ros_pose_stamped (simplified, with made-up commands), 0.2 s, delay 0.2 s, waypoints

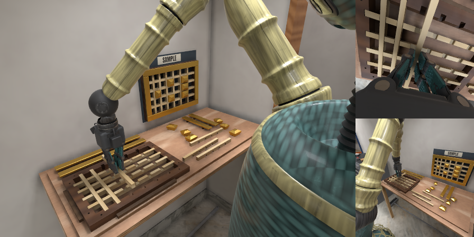R 644 -27 87, 0 -1 -100, -22 -98 1, 11. Camera 96 336 533, 55 -73 -41, -81 -59 -3
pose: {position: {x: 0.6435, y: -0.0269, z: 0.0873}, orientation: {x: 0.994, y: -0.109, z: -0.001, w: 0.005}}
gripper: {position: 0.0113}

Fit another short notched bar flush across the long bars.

pose: {position: {x: 0.6438, y: -0.0149, z: 0.0735}, orientation: {x: 0.994, y: -0.109, z: -0.001, w: 0.002}}
gripper: {position: 0.0000}
